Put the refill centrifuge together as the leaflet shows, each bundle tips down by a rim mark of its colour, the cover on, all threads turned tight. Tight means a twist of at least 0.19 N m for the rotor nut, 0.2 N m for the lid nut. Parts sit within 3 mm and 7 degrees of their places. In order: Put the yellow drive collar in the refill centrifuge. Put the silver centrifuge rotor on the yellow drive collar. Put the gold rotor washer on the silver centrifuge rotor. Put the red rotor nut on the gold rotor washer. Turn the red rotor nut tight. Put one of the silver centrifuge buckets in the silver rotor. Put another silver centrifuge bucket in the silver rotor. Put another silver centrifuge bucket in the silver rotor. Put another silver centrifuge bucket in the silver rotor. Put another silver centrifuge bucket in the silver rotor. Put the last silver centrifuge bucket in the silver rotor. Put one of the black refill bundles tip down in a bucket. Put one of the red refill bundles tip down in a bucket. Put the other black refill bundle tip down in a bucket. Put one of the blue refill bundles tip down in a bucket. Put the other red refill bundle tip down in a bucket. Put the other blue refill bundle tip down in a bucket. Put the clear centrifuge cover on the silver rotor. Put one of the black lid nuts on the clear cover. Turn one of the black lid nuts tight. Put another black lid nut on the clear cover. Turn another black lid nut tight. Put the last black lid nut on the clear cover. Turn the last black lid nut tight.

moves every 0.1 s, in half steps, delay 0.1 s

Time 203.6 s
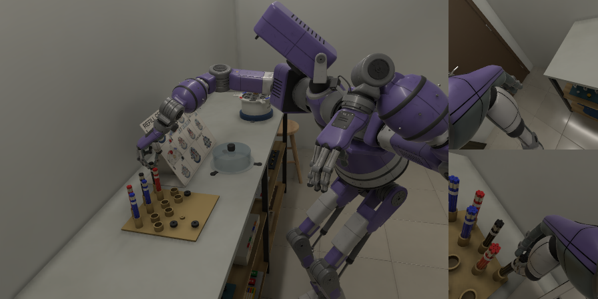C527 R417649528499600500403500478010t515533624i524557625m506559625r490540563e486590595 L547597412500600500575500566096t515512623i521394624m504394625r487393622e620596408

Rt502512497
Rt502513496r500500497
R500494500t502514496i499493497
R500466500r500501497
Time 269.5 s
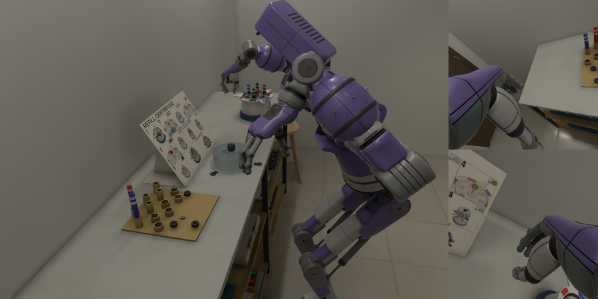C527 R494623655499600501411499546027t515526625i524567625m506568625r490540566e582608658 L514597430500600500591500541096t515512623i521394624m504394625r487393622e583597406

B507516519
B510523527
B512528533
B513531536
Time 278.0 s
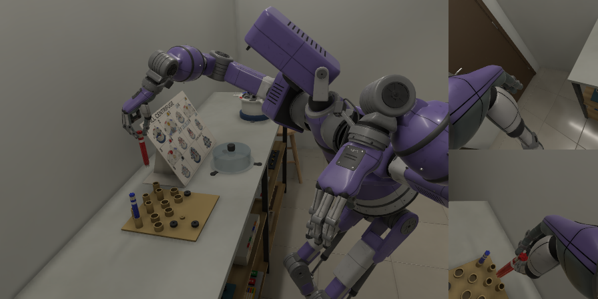C527 R424600496499600500405499468008t515535624i525560625m506558625r490543556e486571566 L538597373500600500575500566096t515512623i521394624m504394625r487393622e611597370

R517478505
hold
hold
hold
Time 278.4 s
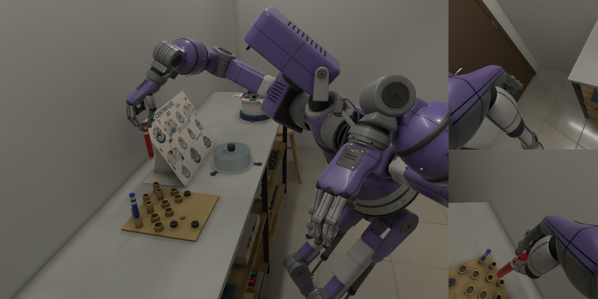C527 R428596497500600500405500468008t515535624i525560625m506558625r490543556e488569568 L538597373500600500575500566096t515512623i521394624m504394625r487393622e611597370

B499498497
B497492488
B493485475
B490478463
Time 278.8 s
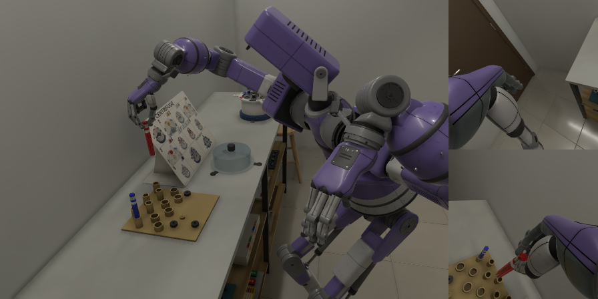C527 R428596502500600500404500471008t515535624i525560625m506558625r490543556e489569570 L535597376500600500576500564096t515512623i521394624m504394625r487393622e609597371

B488473454
B486470448
Rt501517495 B485470448
B486471450
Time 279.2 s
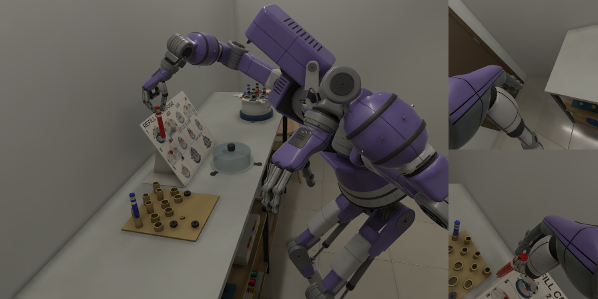C527 R432596539500600500401500485008t515535624i525560625m506558625r490543556e501569595 L521597398500600500585500553096t515512623i521394624m504394625r487393622e594597381

R503498500 B488474457
B491480466
B494487477
B498495490
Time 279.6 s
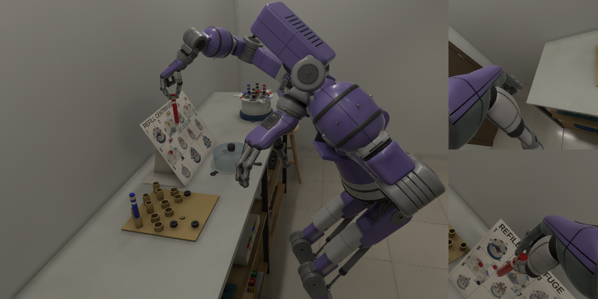C527 R441596569500600500400500497009t515535625i525560625m506558625r490543556e518569618 L511597419500600500591500542096t515512623i521394624m504394625r487393622e580597393

hold
hold
hold
hold
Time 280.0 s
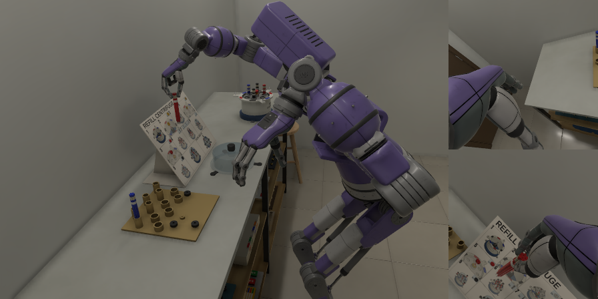C527 R441596570500600500400500498009t515535625i525560625m506558625r490543556e520569620 L510597419500600500591500541096t515512623i521394624m504394625r487393622e579597395

hold
hold
hold
R516504529500506500500
R531506560500510500500
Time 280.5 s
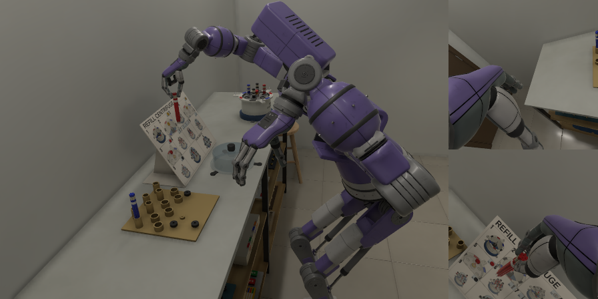C527 R441596570500600500400500498009t515535625i525560625m506558625r490543556e520569620 L510597419500600500591500541096t515512623i521394624m504394625r487393622e579597395

R541508582500514500500
R546510591500516500500
R549510594500516500500
R548510593500516500500e556540547
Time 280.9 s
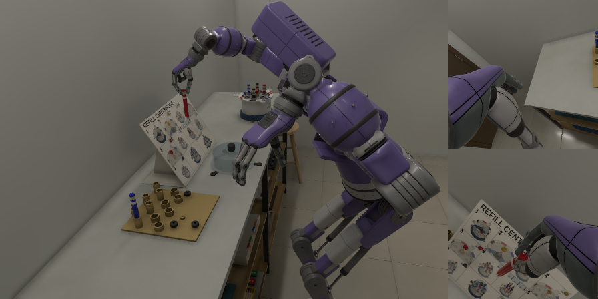C527 R450598587499600500400499508009t515535625i525560625m506558625r490543556e531573631 L510597419500600500591500541096t515512623i521394624m504394625r487393622e579597395

R549510594500516497500
R548510593500516497500
R549510594502518499500
R550510596502518499500
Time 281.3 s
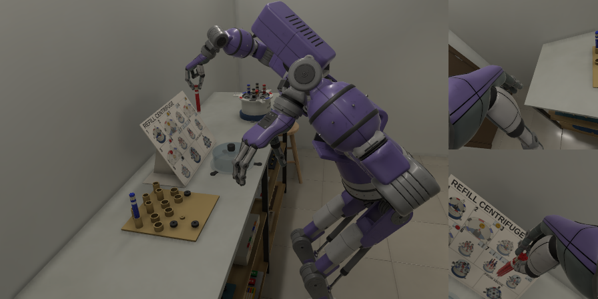C527 R461600608500600500402500520009t515535625i525560625m506558625r490543556e544581640 L510597419500600500591500541096t515512623i521394624m504394625r487393622e579597395

R547510596500516500500
R546510594500516500500
R549512594502518499500
R548510593502518499500
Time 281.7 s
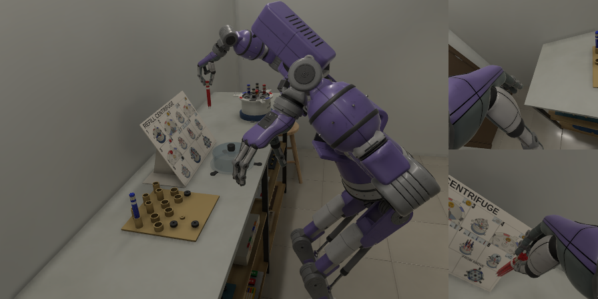C527 R471603629499600500406500533009t515535625i525560625m506558625r490543556e557590646 L510597419500600500591500541096t515512623i521394624m504394625r487393622e579597395

R548510593500516500500
R549510594500516500500
R547510596502516499500
R547510596502518499500
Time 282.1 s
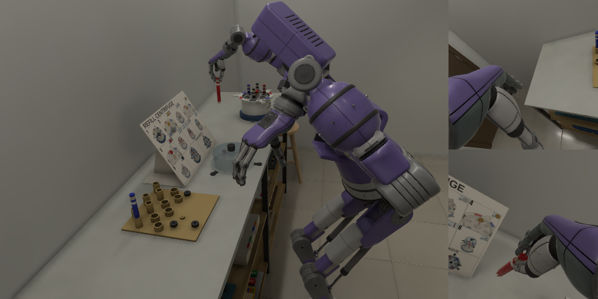C527 R482605650499600500411499545009t515535625i525560625m506558625r490543556e566599647 L510597419500600500591500541096t515512623i521394624m504394625r487393622e579597395

R549510594502518499500
R550510596502516499500e526518500
R549510597500516500500e523510499
R547510596500518500500
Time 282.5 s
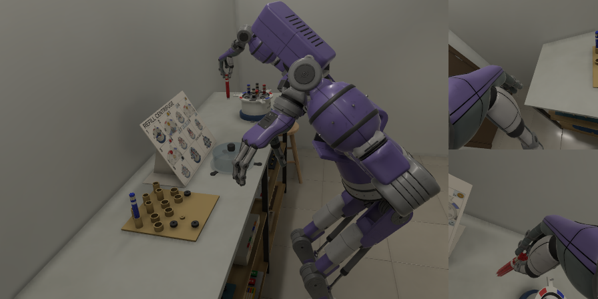C527 R492607668500600500416500555009t515535625i525560625m506558625r490543556e571605647 L510597419500600500591500541096t515512623i521394624m504394625r487393622e579597395

R549510594502518499500
R549510594503518500500
R547510596503518500500
R546510594502516499500
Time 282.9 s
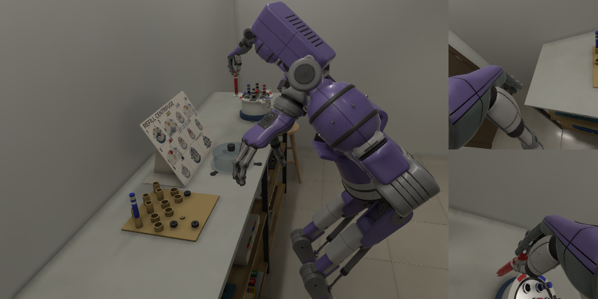C527 R504610692500600499425500566009t515535625i525560625m506558625r490543556e574606647 L510597419500600500591500541096t515512623i521394624m504394625r487393622e579597395

R545510590502516499500
R540514581503516500500t500517494i497490497m500490495
R528522560503512500500
R516528536
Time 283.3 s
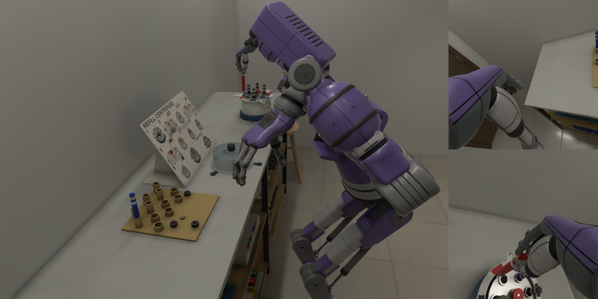C527 R514613712500600499434501575009t515535625i524560625m506558625r490543556e571603647 L510597419500600500591500541096t515512623i521394624m504394625r487393622e579597395

R504518515503502500500
hold
hold
R500500500
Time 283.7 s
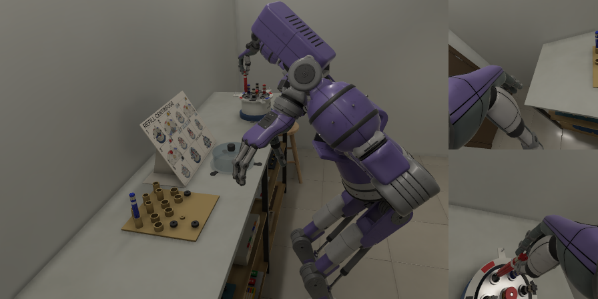C527 R516617717500600500436500577009t515535625i523560626m506558625r490543556e572604647 L510597419500600500591500541096t515512623i521394624m504394625r487393622e579597395

hold
R503504500
R506506501
R507508502
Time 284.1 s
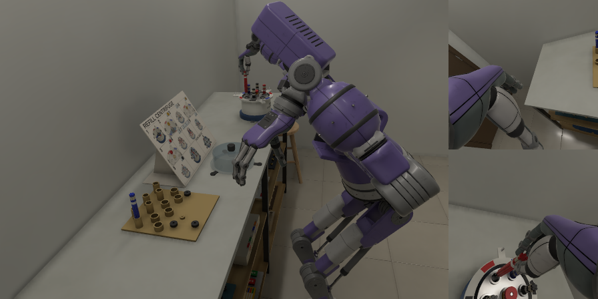C527 R517617717500600500436500577009t515535625i523560626m506558625r490543556e572604647 L510597419500600500591500541096t515512623i521394624m504394625r487393622e579597395

R503508500
R502510499
R500512500
R500512500
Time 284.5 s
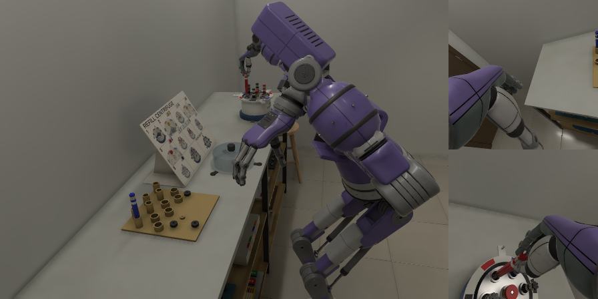C527 R517619717500600500436500577009t515535625i523560626m506558625r490543556e573606647 L510597419500600500591500541096t515512623i521394624m504394625r487393622e579597395

R500510500
R500510500
R500512500
hold
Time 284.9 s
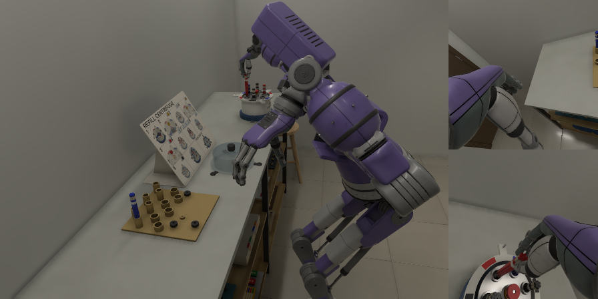C527 R517622717500600500436500577009t515535625i523560626m506558625r490543556e574607647 L510597419500600500591500541096t515512623i521394624m504394625r487393622e579597395

hold
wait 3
R499500498
hold
hold
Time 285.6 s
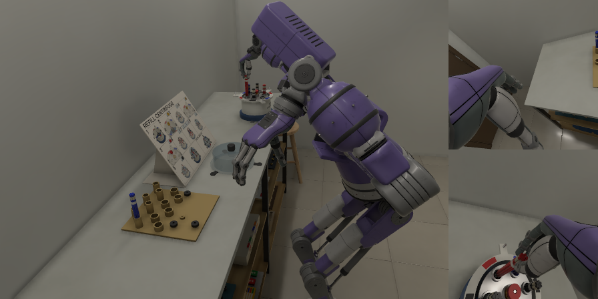C527 R517622717500600500436500577009t515535625i523560626m506558625r490543556e574608647 L510597419500600500591500541096t515512623i521394624m504394625r487393622e579597395

R500522497503500500500
R503544495e532526492
R502556496503500500500
R502556499
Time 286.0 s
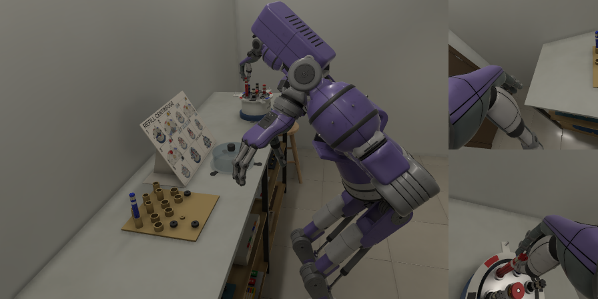C527 R517627716500600502436499577009t515535625i523560626m506558625r490543556e577610646 L510597419500600500591500541096t515512623i521394624m504394625r487393622e579597395

R500550500
R500542500
R500524500
R500508500
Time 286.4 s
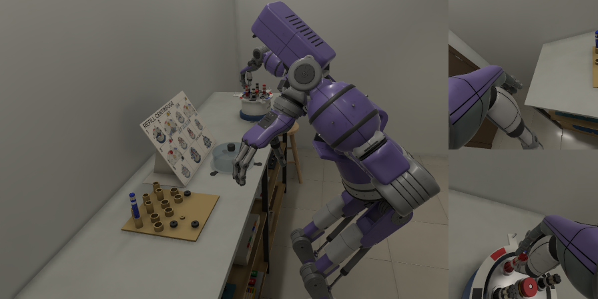C527 R518638716500600502436498577009t515535625i523560626m506558625r490543556e581615645 L510597419500600500591500541096t515512623i521394624m504394625r487393622e579597395

hold
hold
Rt500509497i499495498m500495497
Rt499500500i500499500m500499500
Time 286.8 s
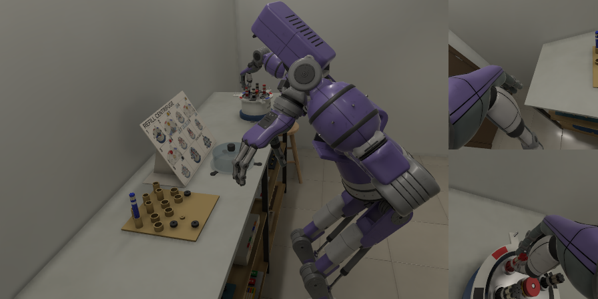C527 R517639716500600502436498577009t515535625i523560626m506558625r490543556e581615645 L510597419500600500591500541096t515512623i521394624m504394625r487393622e579597395

Rt500499500i500501500m500501500
Rt500499500i500502500m500502500
Rt500499500i500503500m500502500
Rt500498500i500503500m500503500
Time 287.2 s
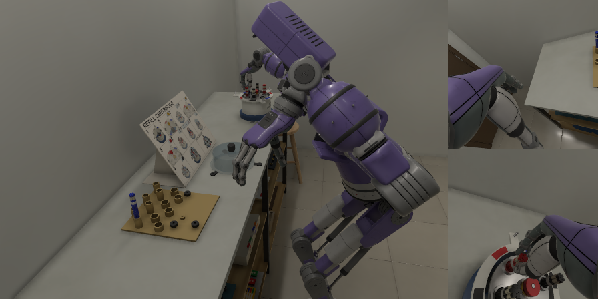C527 R517639716500600502436498577013t515532625i524562626m506560625r490543556e581615645 L510597419500600500591500541096t515512623i521394624m504394625r487393622e579597395

Rt500492500i500507500m500509500r500499504
Rt500494499i500505499m500507500r500498506
Rm501503500r500498508
hold
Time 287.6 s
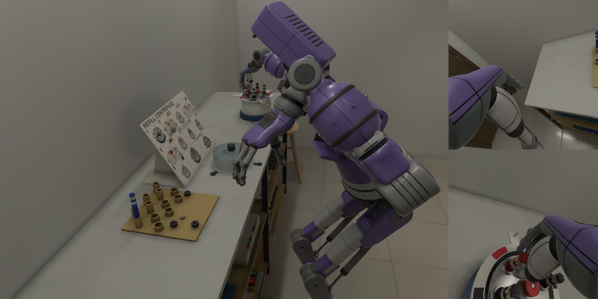C527 R517639716500600502436498577026t514526625i524568625m506568625r490541560e581615645 L510597419500600500591500541096t515512623i521394624m504394625r487393622e579597395

R499484496r500500504
R495456488500498500500i500499500r500500502
R489448465500492500500
R479460430500486500500
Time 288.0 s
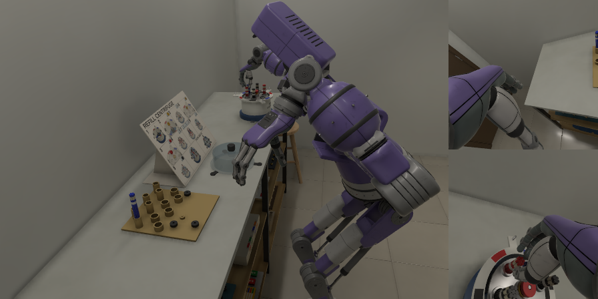C527 R517633714500600502435498576026t514526624i524567625m507567625r490540565e581614645 L510597419500600500591500541096t515512623i521394624m504394625r487393622e579597395

R474482408500482500500
R472494399497480500500e524520491
R469500396497480500500e521512494
R468502397497480500500
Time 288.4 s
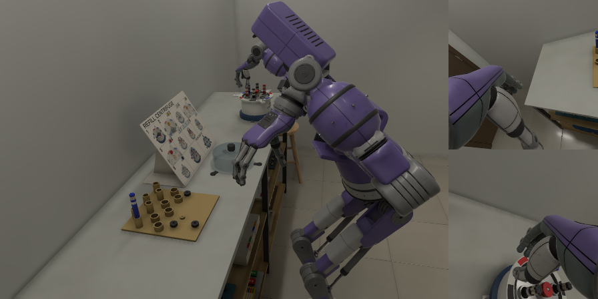C527 R511629694499600503425498566026t514526624i524567625m507567625r490540566e585618644 L510597419500600500591500541096t515512623i521394624m504394625r487393622e579597395

R467504393497480500500
R468504394497480500500
R468502394497480500500
R468502394497480500500
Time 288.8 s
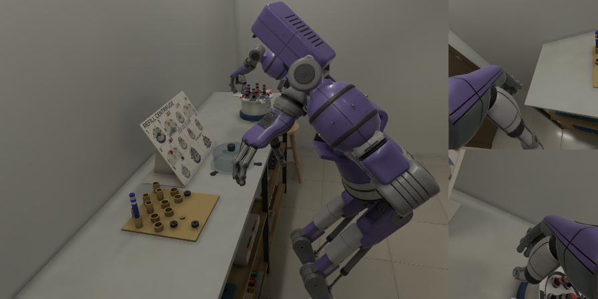C527 R504630671499600503416498555026t514526624i524567625m507567625r490540566e587621643 L510597419500600500591500541096t515512623i521394624m504394625r487393622e579597395

R469502396497480500500
R469502399497480500500e489486506
R473502413497482500500
R481502433499486498500
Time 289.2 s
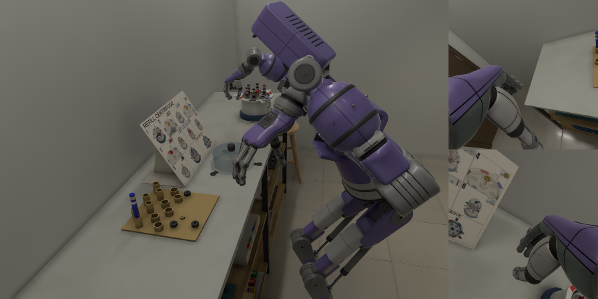C527 R497630649499600502409498542026t514526624i524567625m507567625r490540566e585620643 L510597419500600500591500541096t515512623i521394624m504394625r487393622e579597395

R487500456499492498500
R493500482497496500500
hold
hold
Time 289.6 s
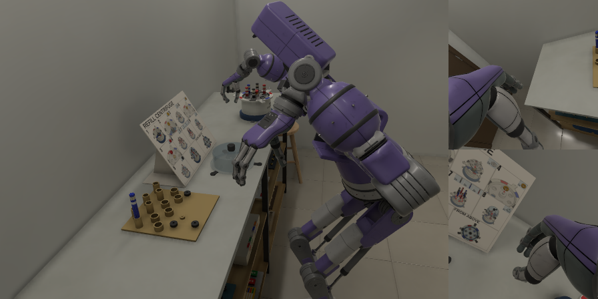C527 R495630641500600501407499537026t514526624i524567625m507567625r490540566e583617644 L510597419500600500591500541096t515512623i521394624m504394625r487393622e579597395

hold
B502504505
B505510512
B507517521
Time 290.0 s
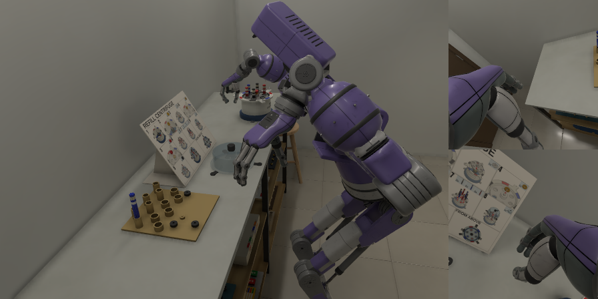C527 R493630639499600500407499536026t514526624i524567625m507567625r490540566e582618644 L511597418500600500591500542096t515512623i521394624m504394625r487393622e579597394

B510523528
B512528535
B514531539
B515534541
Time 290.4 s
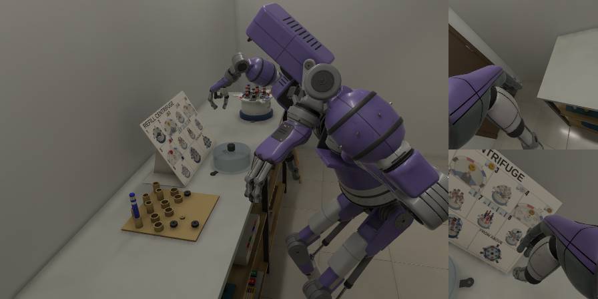C527 R479630619500600501404499527026t514526624i524567625m507567625r490540566e568618633 L517597400500600500586500550096t515512623i521394624m504394625r487393622e586597384

B515535542
B514533541
B512530538
B511526532
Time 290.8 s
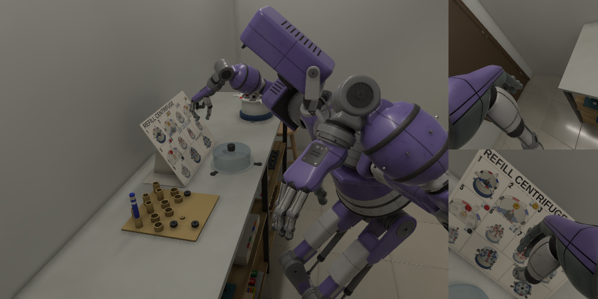C527 R461630588500600501401499515026t514526624i524567625m507567625r490540566e548617614 L527597376500600500579500561096t515512623i521394624m504394625r487393622e597597369

B509521526
B506514518
B503507510
hold
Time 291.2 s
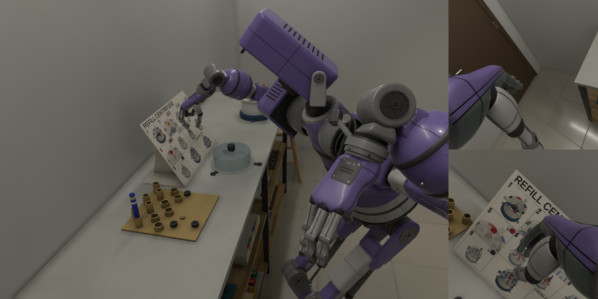C527 R454630570500600501400499508026t514526624i524567625m507567625r490540566e537617601 L534597363500600500575500566096t515512623i521394624m504394625r487393622e606597361

hold
hold
hold
hold
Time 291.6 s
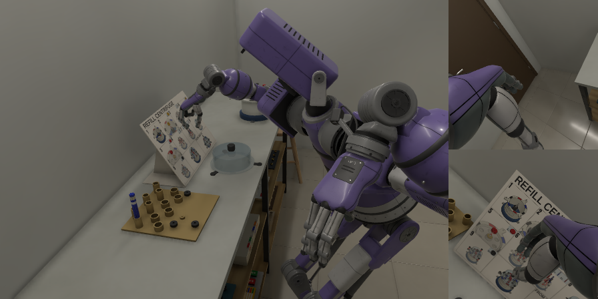C527 R454630571499600501400499508026t514526624i524567625m507567625r490540566e537618600 L534597364500600500575500566096t515512623i521394624m504394625r487393622e607597361

hold
hold
R487498472500496500500
R473496439500490500500
R463496419500488500500
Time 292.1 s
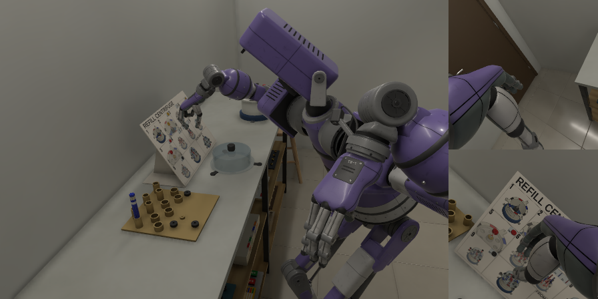C527 R453630569499600500400499507026t514526624i524567625m507567625r490540566e535616600 L534597364500600500575500566096t515512623i521394624m504394625r487393622e607597361

R459496409500486500500
R457496406500486500500
R457498406500486500500
R457502403498484501500
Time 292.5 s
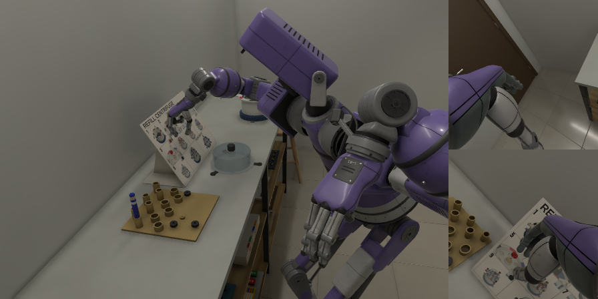C527 R444629549500600501400500496026t514526624i524567625m507567625r490540566e522604598 L534597364500600500575500566096t515512623i521394624m504394625r487393622e607597361

R457504403498484501500
R458508405497486500500
R457510406497486500500e431450448
R457510406498484501500e432460442
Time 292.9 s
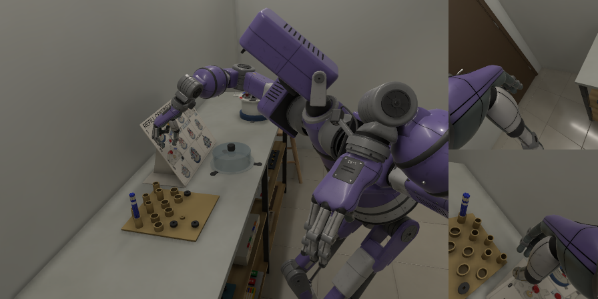C527 R435630528500600501401500485026t514526624i524567625m507567625r490540566e506589590 L534597364500600500575500566096t515512623i521394624m504394625r487393622e607597361

R456510402498484501500
R456510405498486501500
R456510405498486501500
R456510402498484501500
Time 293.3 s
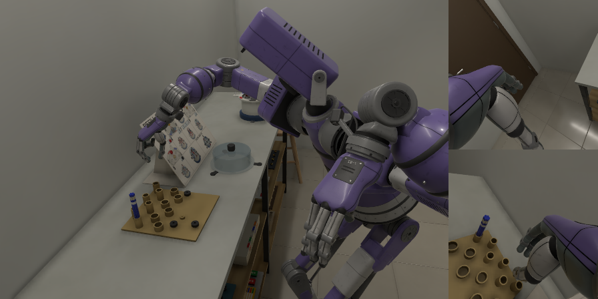C527 R425632507501600501403501474026t514526624i524567625m507567625r490540566e491580576 L534597364500600500575500566096t515512623i521394624m504394625r487393622e607596361

R457510403498484501500
R459512412498486501500
R463516419498488501500
R473524442498492501500
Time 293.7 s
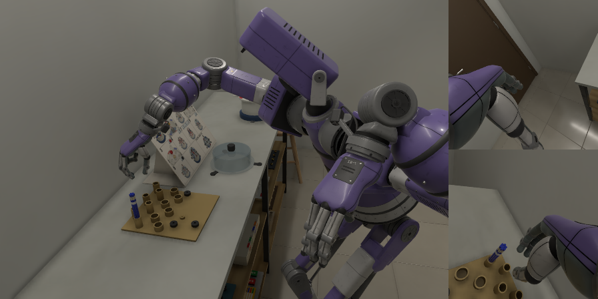C527 R416635487501600500407501463026t514526624i524567625m507567625r490540566e480576558 L534597364500600500575500566096t515512623i521394624m504394625r487393622e607596361

R483528467500494503500
R493518488e492516491
hold
R498500501
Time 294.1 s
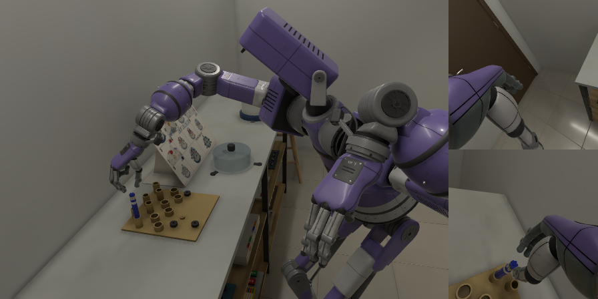C527 R412640478500600500409500459026t514526624i524567625m507567625r490540566e476579550 L534597364500600500575500566096t515512623i521394624m504394625r487393622e607597361

hold
R500504500
R498520501499500498500
R498536501
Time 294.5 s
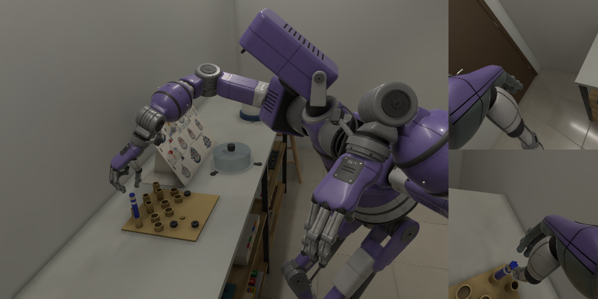C527 R412640478500600500409500459026t514526624i524567625m507567625r490540566e476579550 L534597364500600500575500566096t515512623i521394624m504394625r487393622e607597361

R498542501
R500536500
R501522502
hold
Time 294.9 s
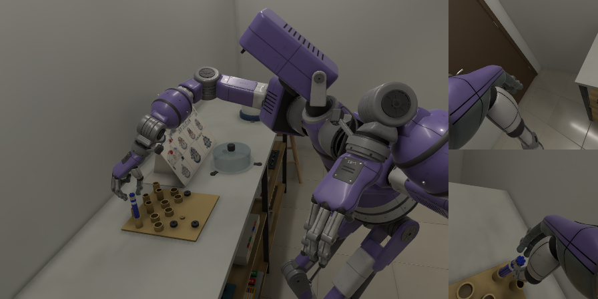C527 R411648478500600500409500459026t514526624i524567625m507567625r490540566e475582549 L534597364500600500575500566096t515512623i521394624m504394625r487393622e607597361

R500500500
hold
Rt501502500i500499500m500497500
Rt501504500i500497500m500495500
Rt500504500m500495500
Rt500504500i500497500m500495500
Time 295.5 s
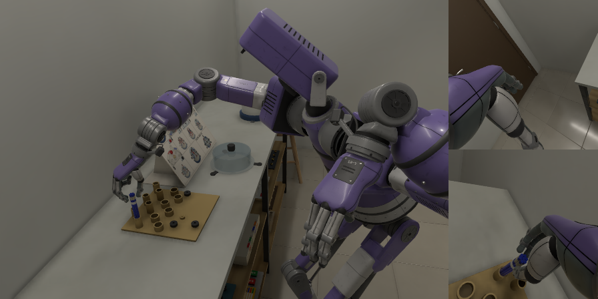C527 R411649478500600500409500459022t515528624i524566625m507564625r490540566e475583549 L534597364500600500575500566096t515512623i521394624m504394625r487393622e607597361

Rt500504500i500497500m500495500
Ri500497500m500495500
Rt500501500i500496500m500497500
Rt500499500m500500499
